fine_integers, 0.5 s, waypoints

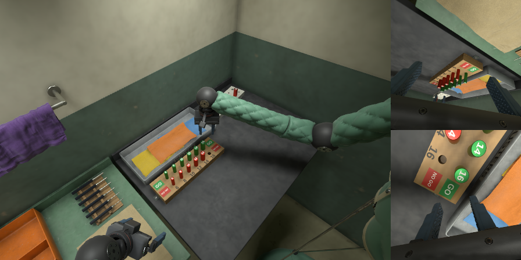R 755 -77 115, 0 0 -100, 71 71 0, 46. L 568 395 186, 23 -53 -82, 92 40 -1, 110. Base. Camera 291 411 854, 51 -45 -73, -70 -71 -4
75492,-7720,11544,-12043,-28987,-57,4647,56759,39515,18565,14163,21726,-4548,10984,0,0,0

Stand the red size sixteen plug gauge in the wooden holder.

81852,-26691,12708,-12051,-28976,-60,4647,56766,39444,18596,14168,21734,-4549,10984,5,-1,1
